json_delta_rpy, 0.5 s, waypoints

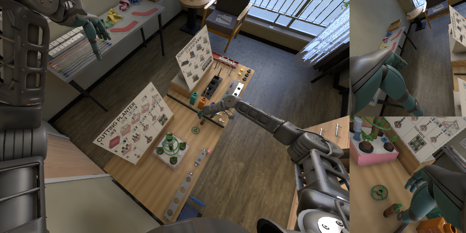R 509 -281 140, 0 0 -100, 24 97 0, 58, tips 15 10 125, 24 83 126, 6 83 125, -10 40 66. L 680 184 600, 0 0 -100, -98 18 0, 96, tips 15 12 123, 21 -106 124, 4 -106 125, -13 -107 122. Base. Head -10 66. Camera 219 -10 894, 40 -7 -91, -17 -99 0

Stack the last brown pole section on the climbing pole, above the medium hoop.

{"right": {"position": {"x": 1.3, "y": -5.6, "z": -18.4}, "rotation": {"roll": -0.2, "pitch": -0.1, "yaw": 0.0}, "thumb": {"thumb_x": 0.0, "thumb_y": -0.5, "thumb_z": -0.3}, "middle": {"middle_x": -0.1, "middle_y": 0.6, "middle_z": -0.2}, "ring": {"ring_x": 0.0, "ring_y": 0.4, "ring_z": -0.5}}, "left": {"position": {"x": 0.3, "y": 0.1, "z": 0.4}}, "head": {"pan": 0.2, "tilt": -0.1}}
